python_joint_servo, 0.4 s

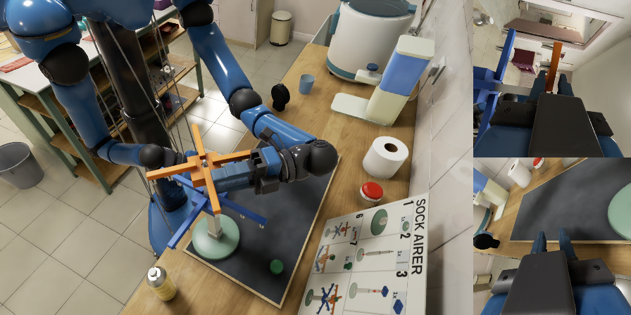R joints -16 -17 135 34 -65 -4, 423 -2 1124, 56 69 -47, 52 -73 -44, 28. L joints -14 62 48 94 -103 20, 608 -137 1402, -46 -89 0, 0 0 100, 28. Torso joints 805. Base. Camera 856 -314 1832, -48 44 -76, 68 73 0
right.servo_j([-0.275, -0.298, 2.357, 0.594, -1.134, -0.071])
right.gripper.move(0.028)
left.servo_j([-0.240, 1.077, 0.837, 1.649, -1.792, 0.353])
left.gripper.move(0.028)
torso.move(0.805)
base.move(0.000, 0.000, 0.000)

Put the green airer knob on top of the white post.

right.servo_j([-0.273, -0.299, 2.357, 0.596, -1.135, -0.073])
left.servo_j([-0.169, 1.182, 0.680, 1.447, -1.793, 0.075])
